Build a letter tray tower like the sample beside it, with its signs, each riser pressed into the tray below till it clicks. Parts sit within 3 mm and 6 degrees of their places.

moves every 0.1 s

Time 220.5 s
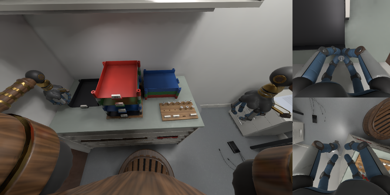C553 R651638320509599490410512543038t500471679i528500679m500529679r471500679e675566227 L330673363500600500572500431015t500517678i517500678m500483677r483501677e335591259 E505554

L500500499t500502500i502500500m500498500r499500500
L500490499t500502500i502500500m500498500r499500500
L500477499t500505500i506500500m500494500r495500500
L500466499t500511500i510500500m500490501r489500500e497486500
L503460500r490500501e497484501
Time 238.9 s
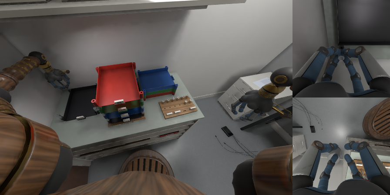C554 R651638319509599490410512543038t500471679i528500679m500529679r471500679e675566225 L316665400500600500586500448013t500516677i516500677m500484677r484500677e347577302 E505554

hold
hold
L499498498
hold
hold
L501498499
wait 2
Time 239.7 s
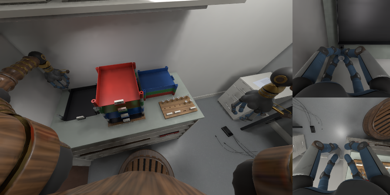C554 R651638319509599490410512543038t500471679i528500679m500529679r471500679e675566225 L315665400500600500586500448013t500516677i516500677m500484677r484500677e346577302 E505554

L500503499
L499507498
L500510498
L500511499
L501512499
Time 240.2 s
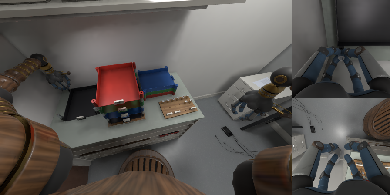C554 R651638319509599490410512543038t500471679i528500679m500529679r471500679e675566226 L315669400500600500586500448013t500516677i516500677m500484677r484500677e347580302 E505554

L501512499
L500513499
L500512499
L500513499m499529481
Lt500479487m500530479r530500480
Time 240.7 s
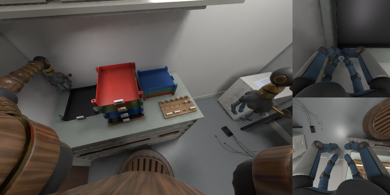C553 R650638319508599491410512543038t500471679i528500679m500529679r471500679e674566227 L314673401499600500586501448012t500516677i516500677m500484677r484500677e347582305 E505554

hold
hold
hold
L499508499500500499500t500484490i477500485m500523485r523500485
L499504499t500494497i492500496m500508496r508500496
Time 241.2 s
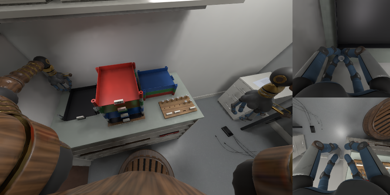C553 R650638319509599490410512543038t500471679i528500679m500529679r471500679e674566227 L315673401500600500586500448013t500516677i516501677m500484677r484500677e348582305 E505554

Lt500501500i501500500m500499500r499500500
L500502499t500501500
L500494498t500501500i501500500m500498500r499500500
L499482498t500502500i502500500m500498500r498500500
L499469499t500505500i506500500m500494500r494500500
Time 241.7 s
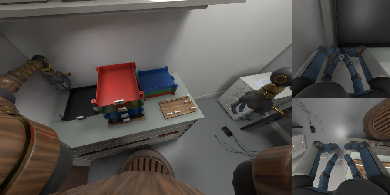C554 R651638319509599490410512543038t500471679i528500679m500529679r471500679e675566225 L315670400500600500586500448019t500520678i519501678m500482677r481500677e347580302 E505554

L502464498t500509500i510499500m500491501r490500501
L510466495500497501500t500508500i509499501m500491501r492500501
L519470492499493501500e493487489
L530476488498490502500t500501500i502500501m500497501r498500501
L539484484498487502500
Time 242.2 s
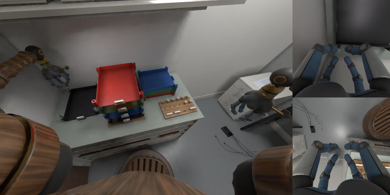C554 R651638319509599490410512543038t500471679i528500679m500529679r471500679e675566226 L323654397497600499590502457037t500529678i529500678m500472678r472500678e343571296 E505554

L542488483498486503500m500499501
L539488484497486503500
L531489487498489502500
L521491491498492501500
L511494495
